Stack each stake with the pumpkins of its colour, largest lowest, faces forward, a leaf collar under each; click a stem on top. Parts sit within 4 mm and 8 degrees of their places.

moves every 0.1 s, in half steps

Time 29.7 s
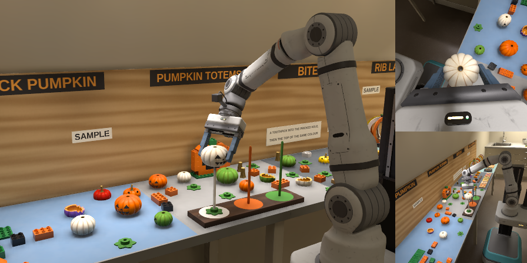C512 R517585546468581451415500553082e582495505

R500590500
R500590500
R500590500
R500588500
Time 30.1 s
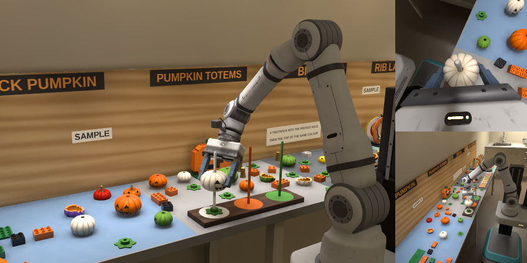C512 R517605546468581450415500553082e577499514

R500578500
R501564498
R500542500
R500524500501498498514
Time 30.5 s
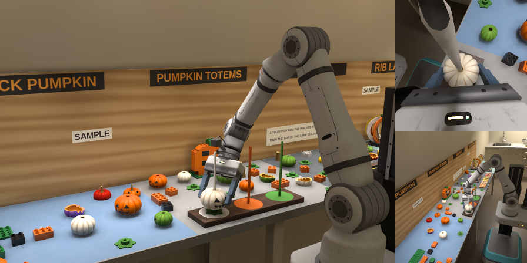C512 R517617546468581450415499553082e572503521

R500510500
R500502500500500500500
hold
hold
